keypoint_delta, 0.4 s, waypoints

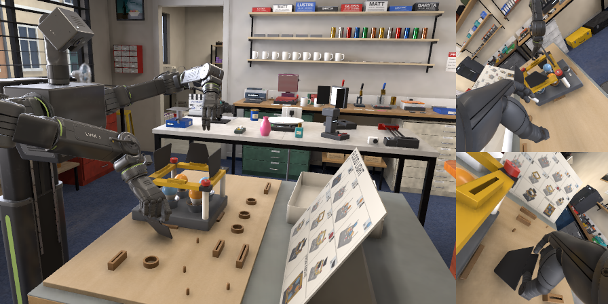R -178 402 809, 0 100 0, 82 0 -57, 25, tips 13 14 91, 14 65 91, 5 38 54, -8 35 48, -18 34 44. L -70 227 1215, 0 100 0, -1 0 100, 60, tips 13 -3 105, 20 -76 106, 5 -75 105, -9 -34 55, -18 -33 49. Base. Camera 476, 1 26 97, 100 -3 0

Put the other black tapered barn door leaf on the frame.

R500493499513501495489501511t501508499i501489497m500500501r500499501l500500501 L500500501501501502499500493t500501500i500500500m500500500l500500499 B500500500
